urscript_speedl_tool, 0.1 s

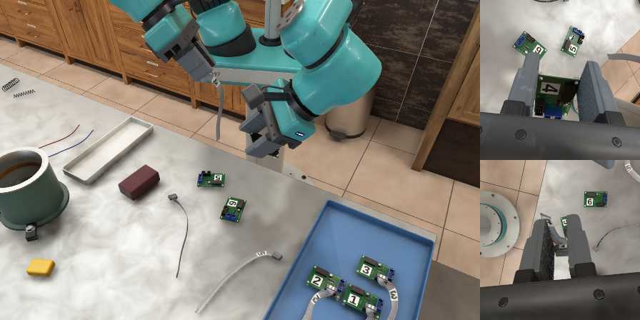R -70 322 583, 60 79 -15, -13 -9 -99, 16. L 21 402 481, -65 75 8, -21 -28 94, 39. Camera 1395, -1 68 73, 100 1 0

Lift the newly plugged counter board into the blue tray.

speedl(in_tool([0.169, -0.002, 0.149, -0.09, 0.15, -0.05]), a=5) # right
rq_move(236) # right
speedl(in_tool([0.102, 0.074, -0.025, -0.43, 0.48, -1.83]), a=5) # left
rq_move(185) # left
